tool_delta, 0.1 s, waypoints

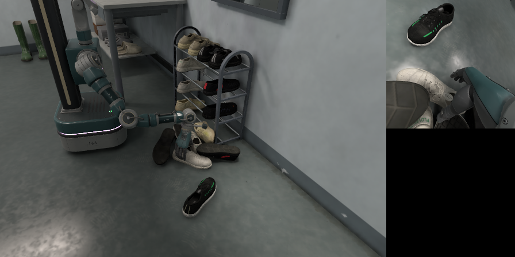R -10 969 1174, 14 95 30, -42 33 -85, 96, tips 15 -10 124, 21 103 125, 4 103 125, -13 104 122, -28 103 103. Base. Camera 1057, 1 57 82, 100 -2 0

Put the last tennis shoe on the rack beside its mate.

R498503518497499497499t500500500i500500500m500500500r500500500l500500500 B500500500
